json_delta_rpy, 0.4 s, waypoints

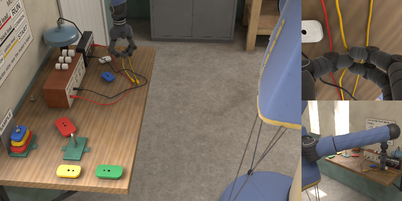R 829 -270 38, -1 1 -100, -80 -59 0, 0, tips 0 -9 159, 15 4 160, -15 4 161. Base. Camera 232 1197 1057, 23 -73 -64, -96 -27 -4

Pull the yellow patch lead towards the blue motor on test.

{"arm": {"position": {"x": 39.8, "y": -88.0, "z": -8.1}, "rotation": {"roll": 0.1, "pitch": 0.4, "yaw": 2.4}, "thumb": {"thumb_x": 0.0, "thumb_y": 17.0, "thumb_z": -12.0}, "index": {"index_x": 0.0, "index_y": -12.7, "index_z": -8.2}, "middle": {"middle_x": 0.0, "middle_y": -14.0, "middle_z": -9.1}}, "base": {"forward": 0.1, "left": 0.0, "turn_left": 0.0}}
